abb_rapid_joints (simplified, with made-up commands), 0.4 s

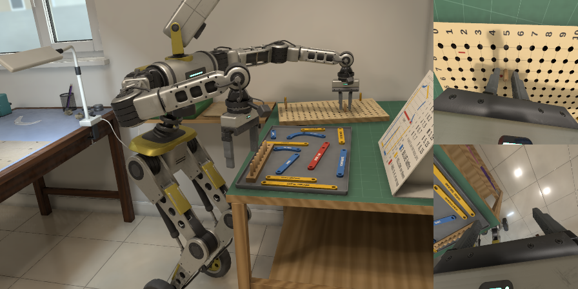R joints 90 53 -76 87 89 -103 33, 490 -310 163, 0 0 -100, 0 -100 0, 110. L joints 92 65 -106 48 -80 80 -91, 458 591 50, 0 0 -100, -96 -29 0, 26. Torso joints 308. Base. Camera 1038 -1152 564, -56 75 -34, 82 57 -9
T_ROB_R: MoveAbsJ [89.5,53.0,-76.2,86.6,88.9,-103.4,33.4], v10, fine, tool0;
T_ROB_R: g_MoveTo 110.0;
T_ROB_L: MoveAbsJ [92.4,65.0,-105.9,48.0,-80.1,80.5,-91.3], v10, fine, tool0;
T_ROB_L: g_MoveTo 25.6;
Set_torso [308.5];
Set_base [0.0,0.0,0.0];

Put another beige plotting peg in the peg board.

T_ROB_L: MoveAbsJ [96.7,67.1,-105.3,53.4,-82.6,84.2,-87.7], v80, fine, tool0;
Set_base [-0.2,-0.1,0.0];
